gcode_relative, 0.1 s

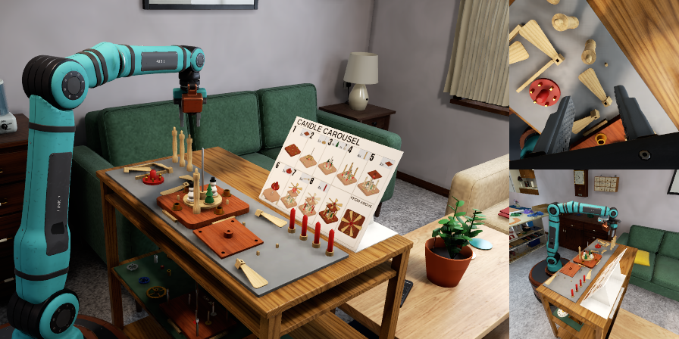R 682 251 203, 0 0 -100, 89 -46 0, 44. Base. Camera -205 -1133 675, 61 70 -36, 77 -64 4

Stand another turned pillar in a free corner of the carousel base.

G91 G1 X1.9 Y3.7 Z-8.2
